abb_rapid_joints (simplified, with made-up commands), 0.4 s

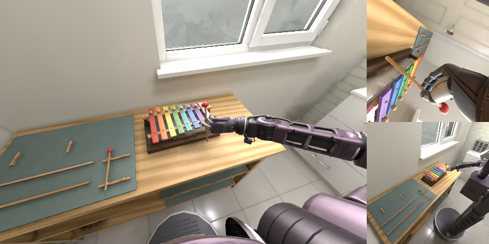R joints 124 88 -145 127 1 14 -4, 440 -190 185, 91 27 -32, -28 96 4, 4, tips 13 30 104, 20 47 105, 5 47 105, -8 35 48, -18 34 44. Torso joints 609. Base. Head -13 47. Camera 128 -20 549, 66 -15 -73, -22 -97 0
MoveAbsJ [123.9,87.8,-144.9,127.5,0.9,14.1,-3.8], v10, fine, tool0;
g_MoveTo 4.0;
Set_thumb [12.9,30.1,103.9];
Set_index [19.7,46.7,105.2];
Set_middle [5.3,46.7,105.2];
Set_ring [-8.4,34.9,48.5];
Set_little [-18.0,34.2,44.4];
Set_torso [608.8];
Set_base [0.0,0.0,0.0];
Set_head [-12.9,47.2];

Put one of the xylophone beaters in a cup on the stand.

MoveAbsJ [116.6,87.2,-142.7,105.8,21.6,41.4,-34.8], v300, fine, tool0;
g_MoveTo 0.0;
Set_thumb [13.7,36.5,102.0];
Set_index [19.0,43.3,103.6];
Set_middle [4.6,43.8,103.6];
Set_ring [-8.5,35.1,48.2];
Set_little [-17.5,33.7,44.7];
Set_base [0.0,-0.1,0.0];
